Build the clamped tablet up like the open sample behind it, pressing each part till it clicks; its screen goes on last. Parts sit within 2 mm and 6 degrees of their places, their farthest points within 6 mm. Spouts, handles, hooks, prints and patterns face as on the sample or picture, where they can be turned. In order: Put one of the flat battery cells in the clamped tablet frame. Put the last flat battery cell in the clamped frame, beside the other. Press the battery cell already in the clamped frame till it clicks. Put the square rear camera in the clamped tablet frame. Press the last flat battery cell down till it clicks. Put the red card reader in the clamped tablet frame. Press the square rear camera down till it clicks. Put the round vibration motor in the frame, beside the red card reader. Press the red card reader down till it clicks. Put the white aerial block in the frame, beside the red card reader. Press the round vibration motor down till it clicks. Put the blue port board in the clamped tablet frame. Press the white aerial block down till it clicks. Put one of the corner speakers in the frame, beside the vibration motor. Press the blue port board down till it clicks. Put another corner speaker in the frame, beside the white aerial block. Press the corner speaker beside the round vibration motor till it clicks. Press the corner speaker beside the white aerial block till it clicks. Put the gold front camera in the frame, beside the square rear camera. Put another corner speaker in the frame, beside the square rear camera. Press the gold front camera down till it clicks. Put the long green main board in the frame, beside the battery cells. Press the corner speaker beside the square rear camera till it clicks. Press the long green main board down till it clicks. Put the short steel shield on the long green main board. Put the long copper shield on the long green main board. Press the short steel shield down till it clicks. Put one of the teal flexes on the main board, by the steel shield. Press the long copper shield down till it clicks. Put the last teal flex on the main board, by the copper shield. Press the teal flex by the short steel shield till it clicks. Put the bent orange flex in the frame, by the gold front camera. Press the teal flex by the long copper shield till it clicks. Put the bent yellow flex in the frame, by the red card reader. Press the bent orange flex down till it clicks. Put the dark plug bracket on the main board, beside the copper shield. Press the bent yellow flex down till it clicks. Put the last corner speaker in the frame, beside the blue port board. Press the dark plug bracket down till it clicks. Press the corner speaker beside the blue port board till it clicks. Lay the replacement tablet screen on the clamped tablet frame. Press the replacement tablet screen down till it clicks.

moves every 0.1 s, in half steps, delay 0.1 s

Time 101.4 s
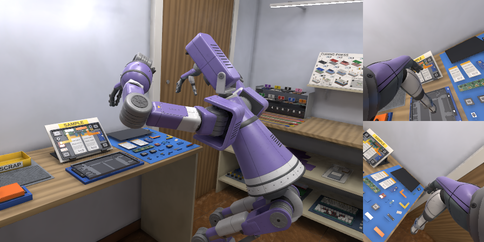C515 R509558619500600500413500550096t515488623i521606624m504606625r487607622e580541654 L438565543500600500587500450096t515512623i521394624m504394625r487393622e464553465

hold
R500496500 L500496500
R502484499e483504503 L502484499e494504510
R502468499e472500504 L502466499e490502519
R500456500e471490502 L500454500e491492524
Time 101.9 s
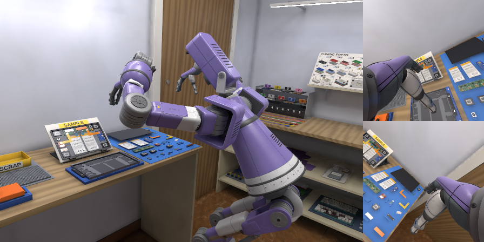C515 R509555618500600500413500550096t515488623i521606624m504606625r487607622e579541654 L439563543500600500587500450096t515512623i521394624m504394625r487393622e464553465

R500454500e477482499 L500454500e493484520
R500458500e480478498 L500460500e495480515
R500460500501500502500e487476498 L500460500501500502500e498476513
R500460500e490472499 L500460500e499474510
